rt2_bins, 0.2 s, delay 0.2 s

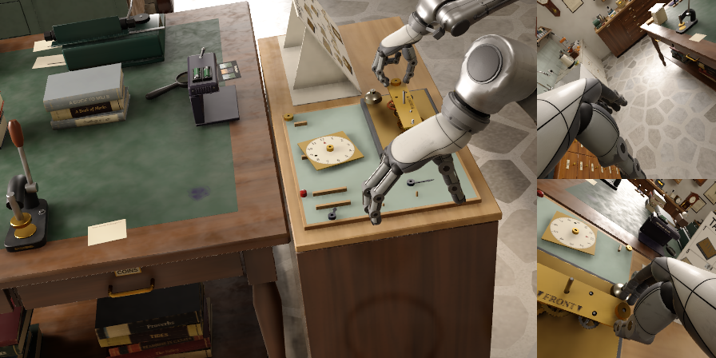R 471 -649 98, 0 0 -100, 98 -20 0, 33, tips 15 26 134, 25 75 135, 7 76 135, -11 44 71. L 633 236 435, 0 0 -100, -100 0 0, 104, tips 9 10 133, 25 -112 135, 6 -113 135, -11 -113 131. Base. Camera 837 1111 1172, 0 -80 -60, -99 10 -13

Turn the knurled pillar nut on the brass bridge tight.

0 128 128 128 128 128 128 195 128 130 128 128 127 128 128 126 128 128 128 128 128 128 128 128 128 128 0 128 128 128 128 128 128 128 128 128 128 128 128 128 128 128
